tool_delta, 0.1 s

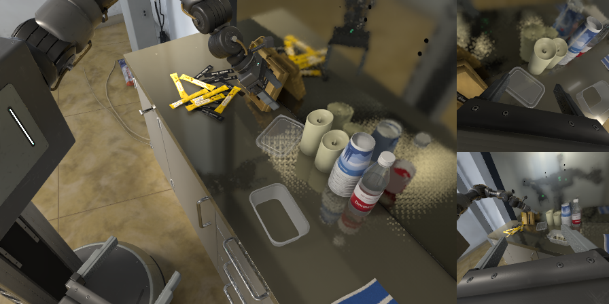R -134 517 207, 45 7 89, 89 5 -46, 110. L 138 644 755, 69 70 -16, -17 -5 -98, 90. Camera 821, 0 77 64, 100 0 0

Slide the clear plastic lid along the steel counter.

R500501501 L483493545503482499500
